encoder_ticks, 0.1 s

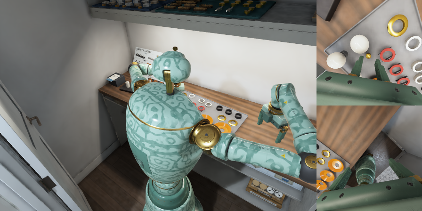R joints 127 74 -98 124 -118 129 -152, 370 -335 1088, -2 0 -100, -39 -92 1, 110. L joints 90 73 -95 121 111 -97 131, 396 338 898, -1 0 -100, 80 -60 -1, 34. Torso joints 300. Base. Camera -338 -549 1772, 42 66 -63, 79 -60 -10
3493,2895,936,3458,705,3512,316,110,3077,2883,968,3427,3315,947,3540,34,300,0,0,2048

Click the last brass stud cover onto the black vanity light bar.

3493,2895,936,3458,705,3512,316,110,3070,2883,968,3425,3304,958,3534,34,300,0,0,2048
